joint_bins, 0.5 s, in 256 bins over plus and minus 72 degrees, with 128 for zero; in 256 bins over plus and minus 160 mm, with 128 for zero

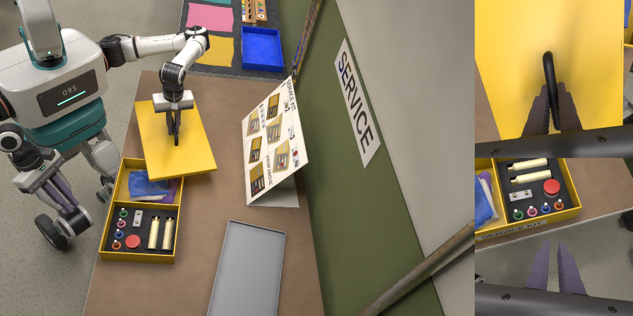R joints 120 67 -99 135 -92 76 -127, 423 -211 140, 47 15 -87, 30 -95 0, 14. L joints 106 52 -85 114 -74 102 32, 392 219 127, 0 0 -100, -53 -85 0, 13. Torso joints 238. Base. Camera 1079 -418 1131, -34 54 -77, 75 65 13

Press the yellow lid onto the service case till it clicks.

128 128 128 128 128 128 128 27 125 104 127 105 124 126 120 1 128 128 128 128
